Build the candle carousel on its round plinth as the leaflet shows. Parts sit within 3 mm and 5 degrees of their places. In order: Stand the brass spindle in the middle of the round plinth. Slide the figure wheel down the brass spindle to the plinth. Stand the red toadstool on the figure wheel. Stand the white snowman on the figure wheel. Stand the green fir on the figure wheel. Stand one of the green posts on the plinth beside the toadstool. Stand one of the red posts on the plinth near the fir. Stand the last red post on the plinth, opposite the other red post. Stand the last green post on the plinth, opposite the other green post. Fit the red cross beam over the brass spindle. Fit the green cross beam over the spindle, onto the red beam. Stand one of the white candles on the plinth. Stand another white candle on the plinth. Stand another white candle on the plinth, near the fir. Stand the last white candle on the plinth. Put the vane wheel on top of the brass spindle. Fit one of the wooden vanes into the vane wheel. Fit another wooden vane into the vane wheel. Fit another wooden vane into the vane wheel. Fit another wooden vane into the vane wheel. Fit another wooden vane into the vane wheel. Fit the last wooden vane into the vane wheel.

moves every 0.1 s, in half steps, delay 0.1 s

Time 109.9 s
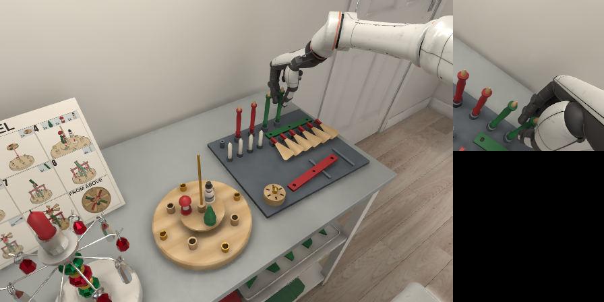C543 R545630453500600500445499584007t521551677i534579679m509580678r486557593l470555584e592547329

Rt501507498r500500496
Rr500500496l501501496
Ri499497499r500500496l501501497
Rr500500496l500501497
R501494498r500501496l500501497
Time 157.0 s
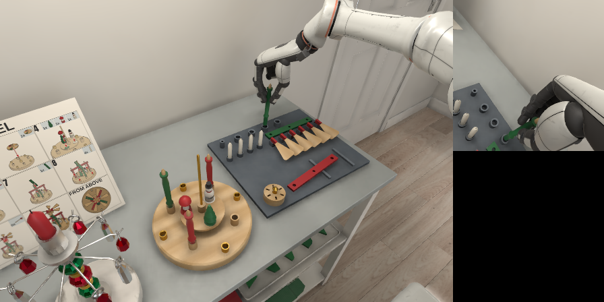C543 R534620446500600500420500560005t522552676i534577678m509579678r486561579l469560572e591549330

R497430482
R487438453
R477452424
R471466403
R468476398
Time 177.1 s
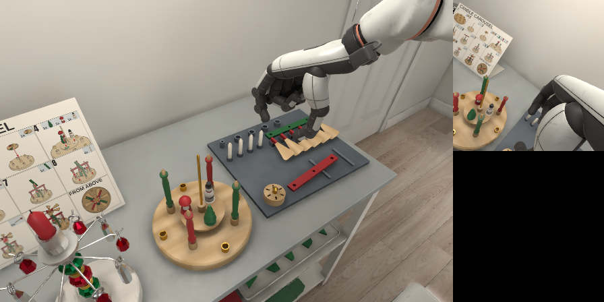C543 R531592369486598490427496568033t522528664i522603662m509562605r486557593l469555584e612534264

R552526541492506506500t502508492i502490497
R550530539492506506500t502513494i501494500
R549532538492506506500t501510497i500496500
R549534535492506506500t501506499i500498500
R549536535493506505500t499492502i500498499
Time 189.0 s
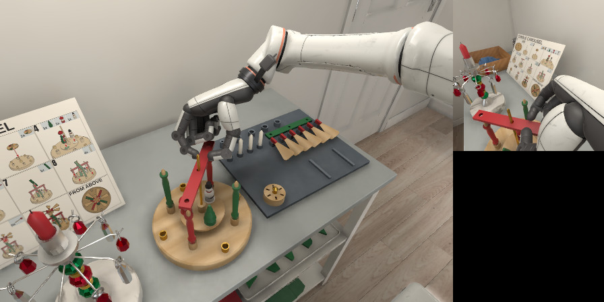C543 R487614363487578439402501521007t525546655i525585656m509564589r486561579l469559572e582542315

hold
hold
hold
R501500498
R501506498
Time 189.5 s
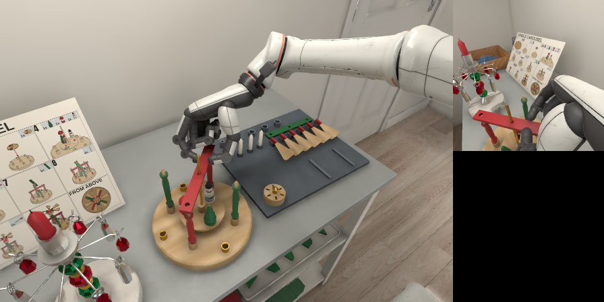C543 R487616363487578439402501521007t525546655i525585656m509564589r486561579l469559572e582542315

R503508500
R503508500
R503506500
R501504498
R501504498
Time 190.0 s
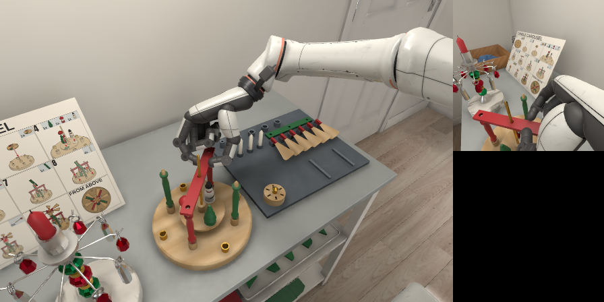C543 R487618363487578439402501521007t525546655i525585656m509564589r486561579l469559572e582543316

R503504497
R504506498
R503506500
R501508498
R501508498
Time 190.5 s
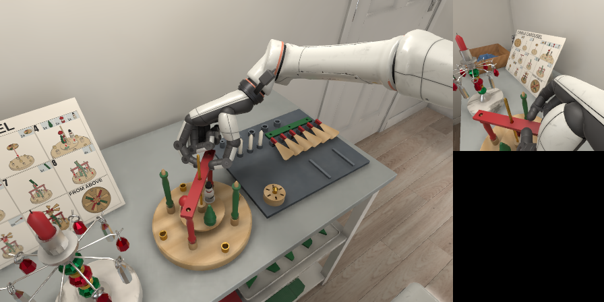C543 R487620363487578439402501521007t525546655i525585656m509564589r486561579l469559572e582543316

R503506500
hold
hold
R501498498
hold
R501498498504500501500t500504499i501496499
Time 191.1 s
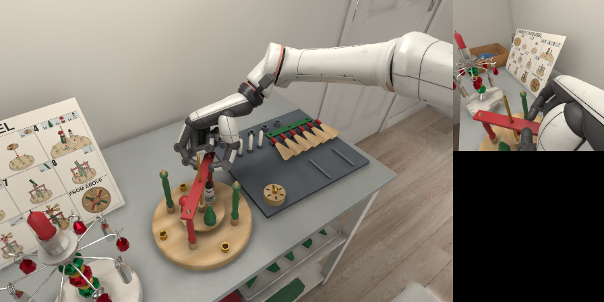C543 R487622363487578439402501521007t525546655i525585656m509564589r486561579l469559572e582543316

R503496497511500499500t500499500i500499500
R503496497510500498500i500501500
R503496497506500499500t500498500i500502500
Rt500497500i499504500
R503498500t500497500i499505500m500498507r500498506l501498505
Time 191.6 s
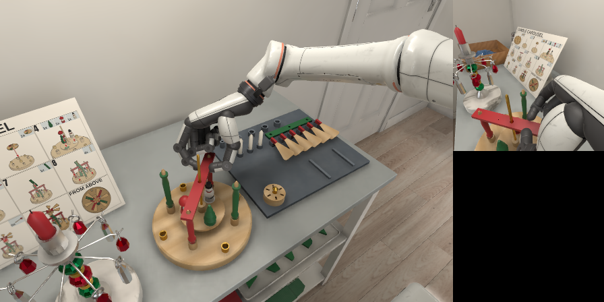C543 R487621363488582444402500522010t525544655i525587657m509564589r486561579l469559572e583542314

Rm500497510r500498505l500498504
Rm500498512r500497510l501497508
Rm499500509r500500506l500499504
R501486498m499500506r500500505
R501464498r500500503l501500502
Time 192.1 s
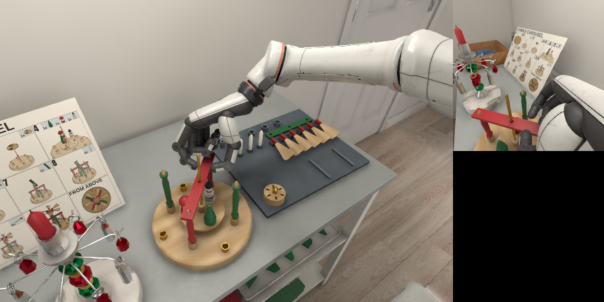C543 R487621364488582444402500522013t524542655i524591657m509562603r486559589l469556580e583542314

R507448504m500500502r500500503l501500502
R514444512503504500500r500500502l501500502
R528454529504508498500r500499502l500500503
R547464552507514495500m500501501
R563476571509518495500
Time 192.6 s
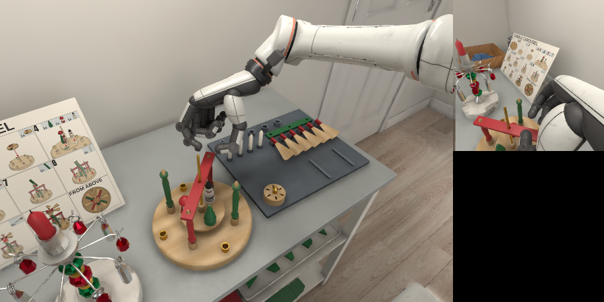C543 R493608371486584448404501528013t525542655i524591657m509561605r486558593l469556583e587540311

R568488575511518493500r500499501
R568498575511518493500
R568502575511520493500
R568506575509520492500
R568510575510520491500
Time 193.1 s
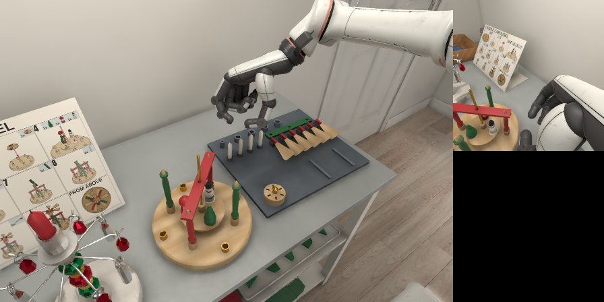C543 R511608392482589459411503546013t525542655i524591657m509562605r486557594l469556584e592539312

R566516573510520491500
R565518575510520491500
R564520574509518489500
R565524575509518489500
R564528574510520491500
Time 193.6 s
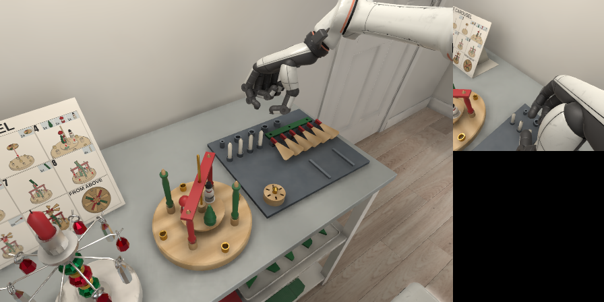C543 R527613412483593468420506560013t525542655i524591657m509562605r486557594l469556584e594540316

R562530570509520489500
R560532568509518489500
R560536571509518489500
R557540569508518491500
R556546567506518489500
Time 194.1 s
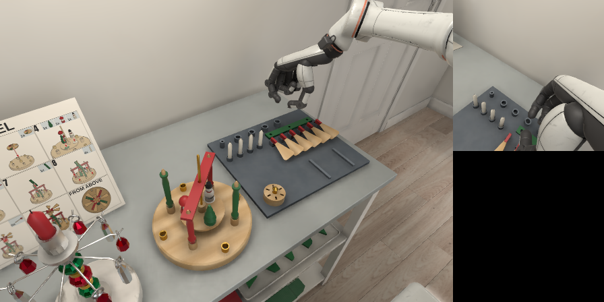C543 R546623434487597477434509575013t525542655i524591657m509562605r486557594l469556584e597545326

R556554564506518489500
R553560562506516489500
R546566554506514489500
R537576546506512492500
R526574532505508494500
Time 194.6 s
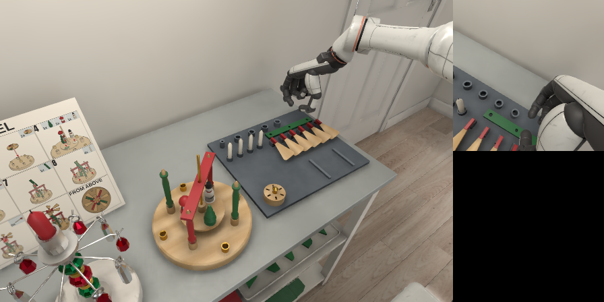C543 R559638450492598482446511583013t525542655i524591657m509562605r486557594l469556584e598551335

R513562516504506495500
R502538504
R498516499503500500500
hold
R500498497
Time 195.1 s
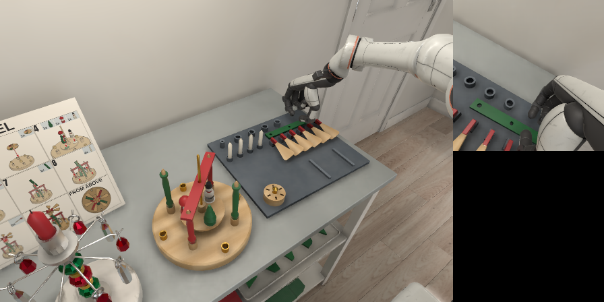C543 R562650453493598484449511585013t525542655i524591657m509562605r486557594l469556584e598555340

hold
R500508497
R501524498
R501532498
R501530498
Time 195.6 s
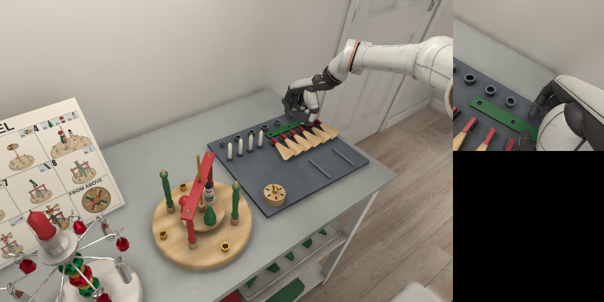C543 R562655453494598484449511585013t525542655i524591657m509562605r486557594l469556584e598556341

R500518497
R500508497
R501500498
R501498498
hold
Rt500505500i501495500
hold
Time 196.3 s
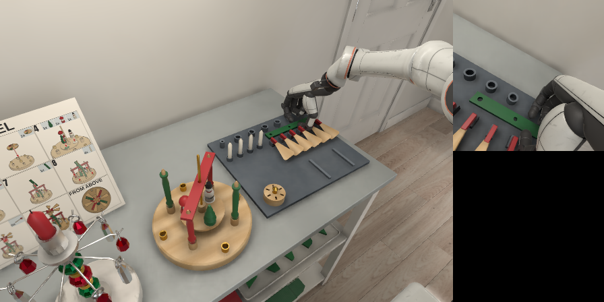C543 R562658453493598484449511585013t525542655i524591657m509562605r486557594l469556584e598556341

Ri501495500
Rt499503500i500495500
Ri500495500
Rt500498499i500499499
Rt500501498i501497497m500500498r500500498l501500499
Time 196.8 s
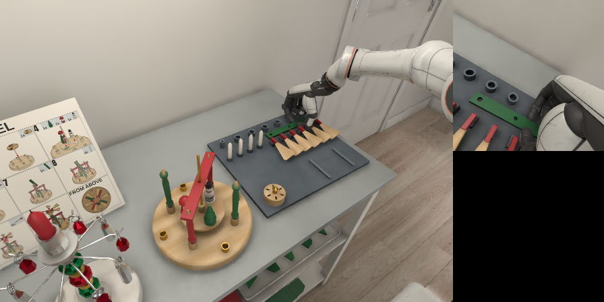C543 R562657453493598484449511585006t525546655i525586658m509562605r486557594l469556584e598556341

Rt500505497i501495496m500500495r500500496l501501496
Rt500507497i501494497r500500496
Rt501508497i501493498m500500495r500500496l501501496
Rt500506498i500495499m500500496r500500496l501501497
Rt500503499i500497500m500500496r500500496l501501497
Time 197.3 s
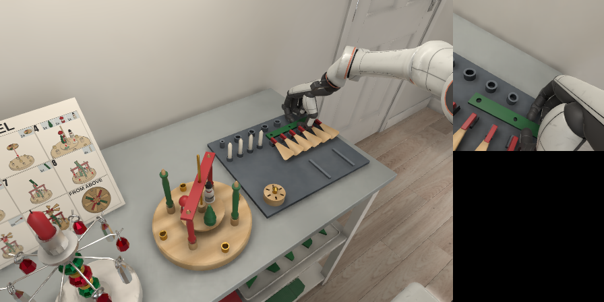C543 R562658453494598484449511585007t525545654i526585656m509562599r486557589l470557579e598556341

Ri500497499m500500496r500501496l500501497
Rt500504498m500500496r500501496l500500497
Rt500503499m500501496l500500497
Rr499502498
Rm500501499
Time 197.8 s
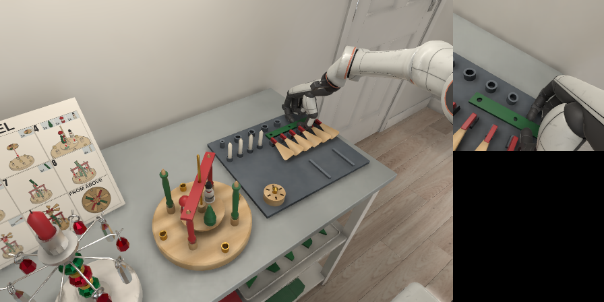C543 R562658453494598484449511585007t525545655i525585657m509563593r486558583l470558575e598556341

R500498497
hold
R498498499
hold
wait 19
R501490498494502511500
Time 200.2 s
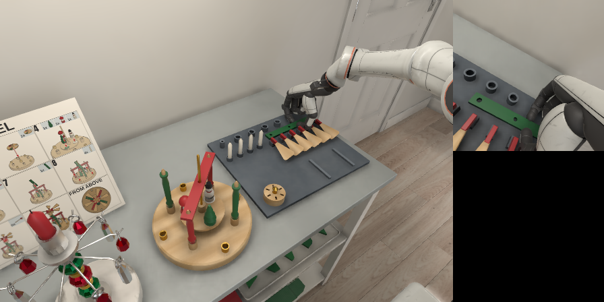C543 R562658453493598484449511585007t525545655i525585657m509563592r486559583l470558574e598556341

R503482500488502521500
R504480501484504526500t501504498
R506480502484504528500t501505498i501496498m500500499r500501498l500501500
R504480501484504528500i501495497m500500498r500502498l500501499
R507478501484504528500t500506498m500501498r500502497
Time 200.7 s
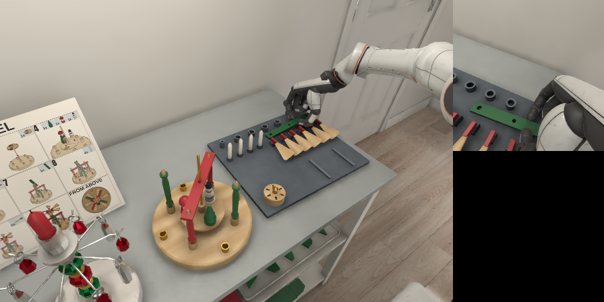C543 R561653453474593473449510585007t525545654i525585657m509563592r486560582l469558574e603562347

R506478499484502526500t500507498i501494497m500501498l500501499
R506480499483502527500t500508497i501493497
R504482501484504526500l500500499
R504486501486504523500t501509497i501492497
R503490500493502515500t501508497i501493497m500500499
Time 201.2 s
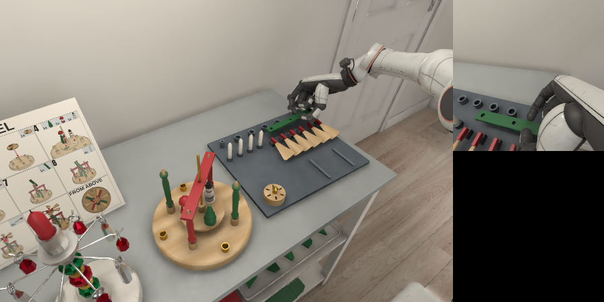C543 R561647453452579461449511585008t525545655i525585657m509564590r486561580l469559572e608569353

Rt501507497i501494497
Rt501504498i501496498
Rt500504498m500499502r500500501l501500501
Rr500499502l501499502
Rm500499503
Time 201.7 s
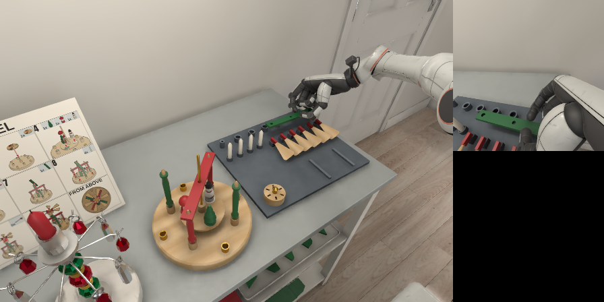C543 R561647453448576460449510585007t525546655i525585657m509564590r486561580l469559573e609570353

R498486496
R498464496503500500500
R493438489504502498500
R487414478504504493500
R475404464500508487500l501500501
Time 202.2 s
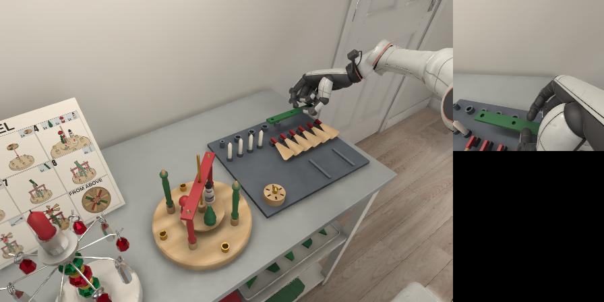C543 R561638452449577462450509586007t525546655i525585657m509563592r486560582l469558574e608563348

R466406451494514485500t501506498i501495498m500500499l501500500
R459416440490518481500t501506497r500501499l501501499
R456426434488518480500t501507497i501494497m500501498r500501498
R451432428491520480500t501508497i501493497l500501499
R446438421493524481500i501492496l500500499
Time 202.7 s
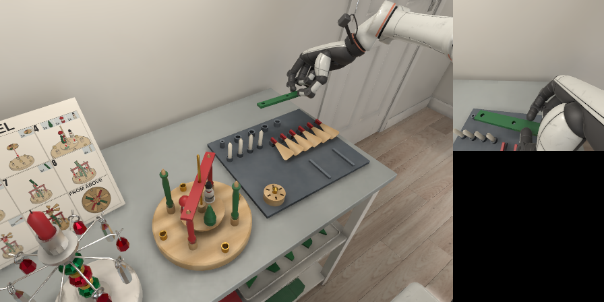C543 R551615438455582464467522592007t525546655i526585657m509564590r486561581l469559573e601545326

R444442417494526482500m500500499r499500499
R444450414497526482500
R444454414500524484500t500509496
R444460411505524488500
R443462409506524492500
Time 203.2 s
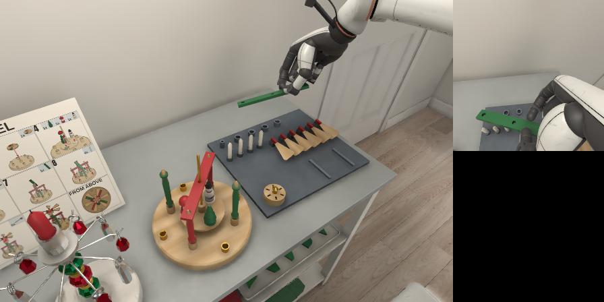C543 R535601415459587473495527596007t525546655i525585657m509564589r485561580l469559572e598534298

R443466409508520496500
R442470407511518499500
R443476409513516503500
R443480409514514509500
R443484409514512512500
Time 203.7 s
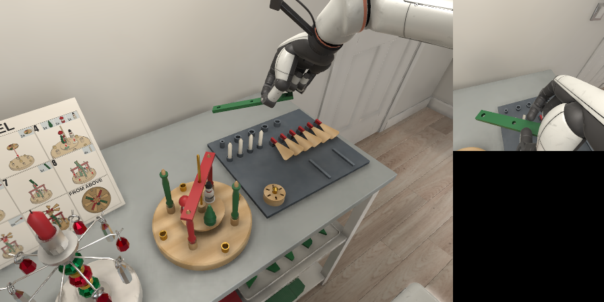C543 R521594393457590490513517598007t525546655i525585657m509564589r485561580l469559572e605532280

R445488407513510516500t501506497i501495498r500501499
R445492407512506520500
R446500408511502522500
R445508413508500522500t500507497i501494497
R452518426503498518500t500508497i501493497
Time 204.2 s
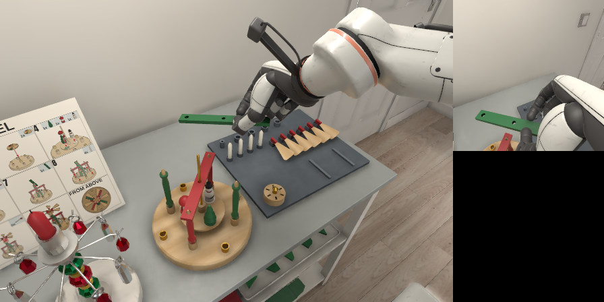C543 R503591366442581508520505598007t525546655i525585657m509564589r486561579l469559572e623535269

R468526450498498512500t500507497
R485526474t500508497
R496512492i501492496
Rt500507497i501493497
Rt500505498i501495498
